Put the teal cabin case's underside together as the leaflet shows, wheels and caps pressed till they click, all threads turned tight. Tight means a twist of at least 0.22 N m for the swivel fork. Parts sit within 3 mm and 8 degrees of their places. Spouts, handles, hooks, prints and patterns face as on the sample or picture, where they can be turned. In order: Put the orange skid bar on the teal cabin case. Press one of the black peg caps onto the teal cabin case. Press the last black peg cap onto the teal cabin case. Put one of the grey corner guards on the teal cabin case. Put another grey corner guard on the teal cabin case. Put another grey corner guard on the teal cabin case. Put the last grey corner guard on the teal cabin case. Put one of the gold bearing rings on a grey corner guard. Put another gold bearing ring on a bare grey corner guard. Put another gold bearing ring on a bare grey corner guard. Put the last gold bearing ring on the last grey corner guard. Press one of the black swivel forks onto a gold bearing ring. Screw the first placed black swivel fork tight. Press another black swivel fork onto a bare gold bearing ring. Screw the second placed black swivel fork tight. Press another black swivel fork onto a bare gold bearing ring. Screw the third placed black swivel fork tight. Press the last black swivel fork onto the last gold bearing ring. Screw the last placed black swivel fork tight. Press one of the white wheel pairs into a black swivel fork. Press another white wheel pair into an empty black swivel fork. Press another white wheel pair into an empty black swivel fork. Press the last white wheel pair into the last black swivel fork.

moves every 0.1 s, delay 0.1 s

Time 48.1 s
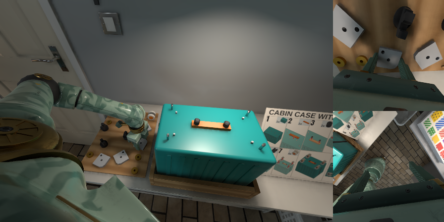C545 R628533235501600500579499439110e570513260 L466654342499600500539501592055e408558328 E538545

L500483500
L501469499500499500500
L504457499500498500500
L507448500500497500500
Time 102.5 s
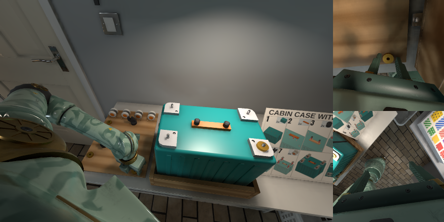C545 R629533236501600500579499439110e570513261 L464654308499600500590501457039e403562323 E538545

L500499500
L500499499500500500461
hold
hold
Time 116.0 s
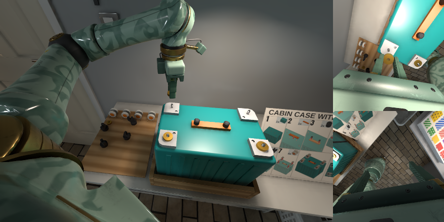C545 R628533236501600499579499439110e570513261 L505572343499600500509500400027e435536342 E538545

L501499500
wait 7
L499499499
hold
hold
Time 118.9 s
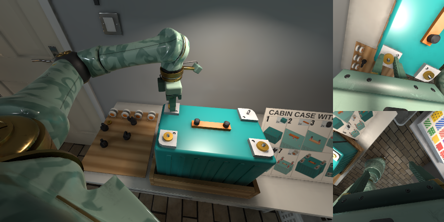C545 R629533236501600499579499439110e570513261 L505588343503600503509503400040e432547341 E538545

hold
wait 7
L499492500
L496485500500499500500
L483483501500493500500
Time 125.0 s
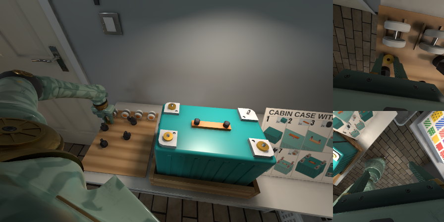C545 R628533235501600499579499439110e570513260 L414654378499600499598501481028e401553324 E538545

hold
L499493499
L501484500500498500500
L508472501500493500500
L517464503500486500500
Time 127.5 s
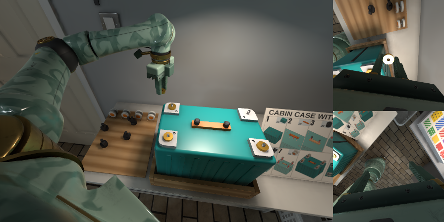C545 R629533236501600499579499439110e570513261 L500583361498600501547500588028e433536341 E538545

L550487483500484499500
L550488483500484499500
L551489482500484500500
L552490481500485500500
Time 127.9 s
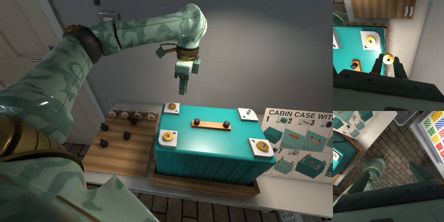C545 R629533236501600499579499439110e570513261 L521578354499600501525500597028e453530343 E538545

L552490481500485499500
L551491482500485499500
L551492481500485499500
L551493481500485499500
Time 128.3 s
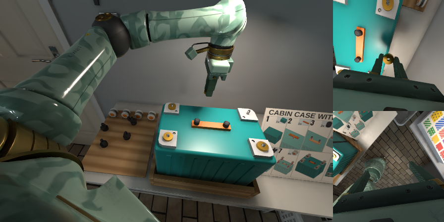C545 R628533236501600499579499439110e570513261 L542574346498600500504500600028e474524339 E538545

L551493481501485499500
L550494481501485499500
L546496482500484499500
L539498485500485499500
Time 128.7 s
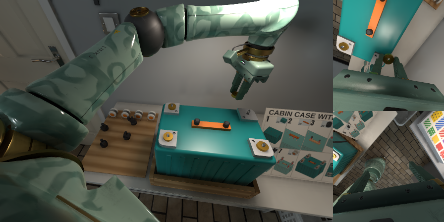C545 R628533236501600499579499439110e570513261 L563572338498600501482499598028e494522328 E538545

L526501491500488499500
L514502495500492499500
L504502499500496500500
L501501499500498500500
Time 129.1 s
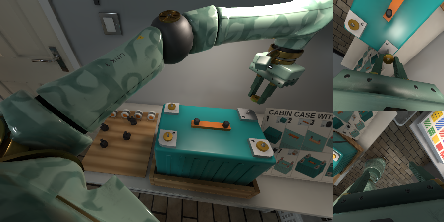C545 R628533236501600499579499439110e570513261 L573572334499600500467499594028e502522322 E538545

hold
L499499500
hold
hold
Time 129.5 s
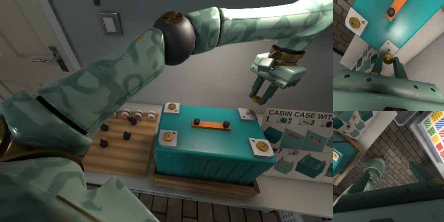C545 R628533236500600500579499439110e570513261 L573572334499600500466499594028e502523322 E538545

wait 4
L499500499
hold
hold
L499499500
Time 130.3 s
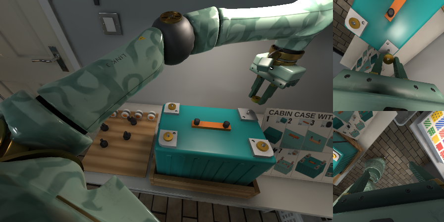C545 R629533236500600500579499439110e570513261 L573572334499600500466499594028e502523322 E538545

hold
L500502500
L500507499
L500516499
L499524500
L499526500
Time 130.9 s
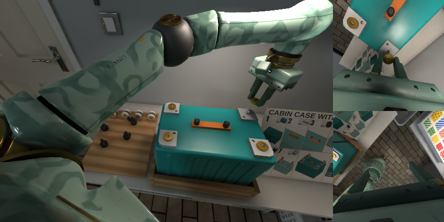C545 R629533236500600500579499439110e570513261 L573577334499600500466499594028e502526323 E538545

L499519500
L500514499
L500511499
L499511500
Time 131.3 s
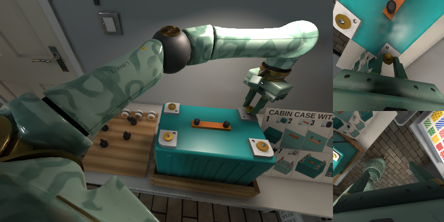C545 R629533236501600500579499439110e570513261 L573585334499600500466499594028e502530324 E538545

L499509500
L500505500
L500502499
hold
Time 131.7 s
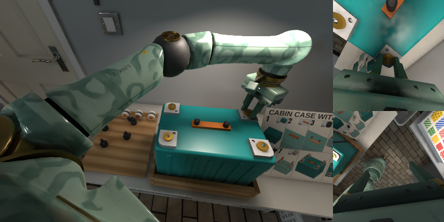C545 R629533236500600499579499439110e570513261 L573588334499600500466499594028e501531325 E538545

hold
hold
L499500500500500500513
hold
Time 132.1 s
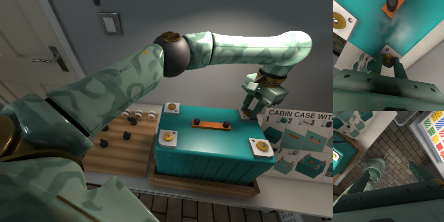C545 R629533236500600500579499439110e570513261 L573588334499600501466499594034e501531325 E538545

hold
hold
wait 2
L500492499
L498485500
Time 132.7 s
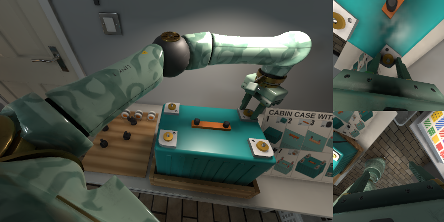C545 R628533236500600499579499439110e570513261 L573588334499600500466499594041e501531325 E538545

L486478501500501500500
L471477503500501500506
L457483505500502500500e456482525
L448492506
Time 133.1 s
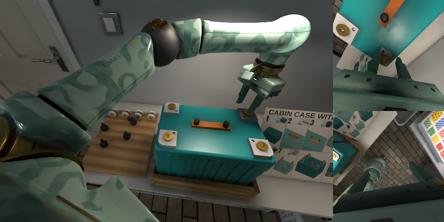C545 R629533236500600500579499439110e570513261 L563580336499600501467499595047e491525331 E538545

L444498505499502500500
L444501505
L444502506500502501500
L444502506
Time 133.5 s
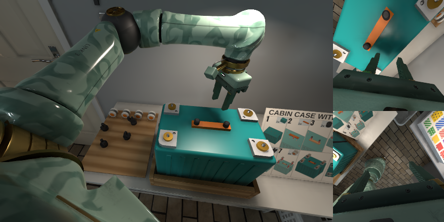C545 R629533236500600499579499439110e570513260 L540580338500600501470499595047e468523340 E538545

L444502506499502501500
L444502506
L444502506500502501500
L444501506500502501500
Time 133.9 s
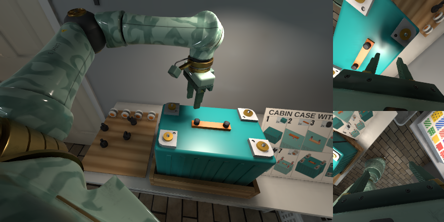C545 R629533236500600499579499439110e570513260 L520580341500600500472500596047e451524342 E538545

L444502506
L444505507499502501500
L445510507
L446515507500502501500
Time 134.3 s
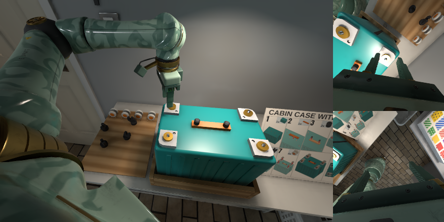C545 R629533236500600500579499439110e570513261 L498582344500600500474500597047e428527339 E538545

L450522507500502501500
L454529507500502501500
L459536507500502500500
L463540507500503500500
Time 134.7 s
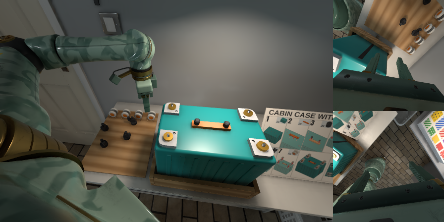C545 R629533236500600500579499439110e570513261 L475594347499600500478500597047e406537329 E538545

L467543506
L469544506501502501500
L470545506501502500500
L469544507500503500500
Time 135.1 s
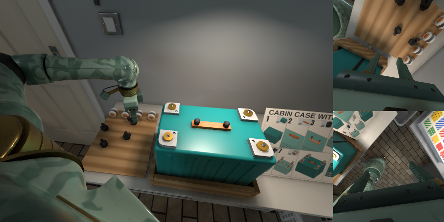C545 R629533236500600500579499439110e570513261 L462613349499600500481500598047e397541322 E538545

L468544506
L468543506500502500500
L472538505501502500500
L477532504501502500500
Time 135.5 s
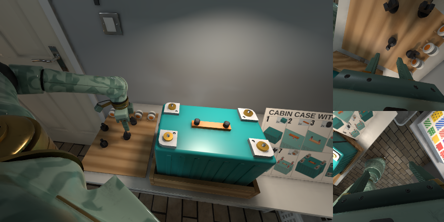C545 R629533236500600500579499439110e570513261 L450629352498600499484501599047e395543319 E538545

L486522503501502500500
L493513502
L498505500
hold
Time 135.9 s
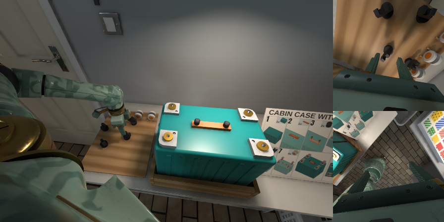C545 R629533236501600500579499439110e570513260 L445637353498600500487500599047e394544319 E538545

hold
L500500500
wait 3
L500504499
L500511500
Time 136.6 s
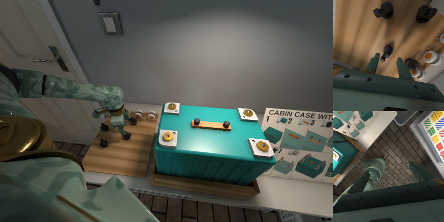C545 R629533236501600499579499439110e570513261 L445638353498600500487500599047e395544319 E538545

L500520500
L501526500
L500528500
L499525500e513506511
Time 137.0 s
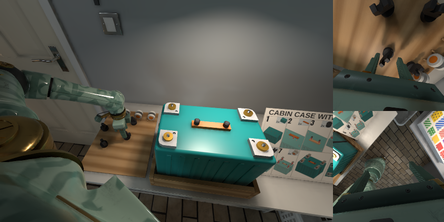C545 R629533236501600499579499439110e570513261 L445647353498600500487500599047e399547323 E538545

L500518500
L501509500
L499504499
hold
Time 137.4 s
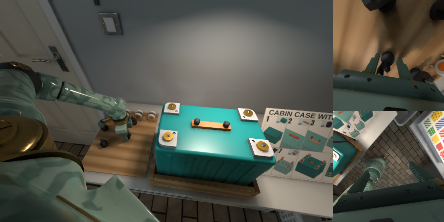C545 R629533236501600500579499439110e570513261 L445653353498600500487500599047e402548325 E538545

L500500500
L500500500500500500460
L500499499500500500460
L500499499500500500461
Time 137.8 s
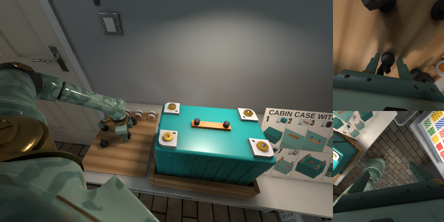C545 R629533236501600499579499439110e570513261 L445654353498600500487500599039e402548326 E538545

hold
hold
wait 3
L500493500
L501484499
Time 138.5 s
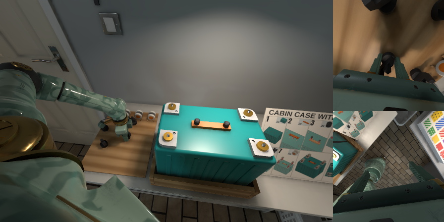C545 R629533236501600499579499439110e570513261 L445654353498600500487500599034e401548325 E538545

L504471495500498500500
L508461491500495500500
L514456485500493500500
L519455480499493500500
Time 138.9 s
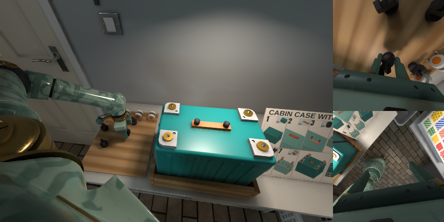C545 R629533236501600499579499439110e570513261 L448641350499600501482499598034e395544320 E538545

L522456477499493500500
L523457476499493500500
L523456477500493500500
L523456478500493500500
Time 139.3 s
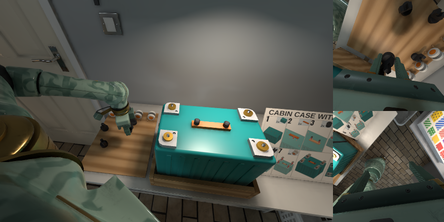C545 R629533236501600499579499439110e570514261 L457622341499600500472499596034e393542318 E538545

L523455478499493500500
L523456479499493500500
L525455479499493500500
L526456478499493500500
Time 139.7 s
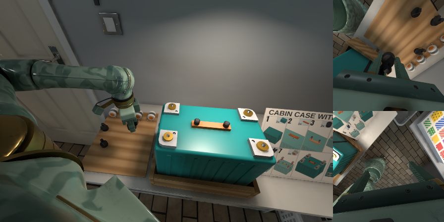C545 R629533236501600499579499439110e570514261 L467604333499600501462499593034e397540322 E538545

L527458477499493500500e525486522
L528460477500493500500
L531461476500493501500
L534464475499492500500
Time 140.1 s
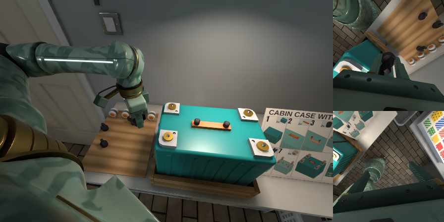C545 R629533236501600499579499439110e570513261 L478586324500600501453499588034e408533331 E538545

L537467475499492500500
L537469475499493500500
L534474477499493500500
L530480480499494499500
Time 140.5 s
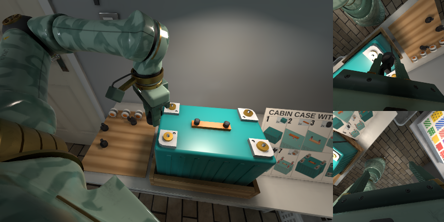C545 R628533236501600499579499439110e570513261 L491575315499600501445499584034e423524337 E538545

L521488486500495499500
L512495492500496499500
L505499496
hold
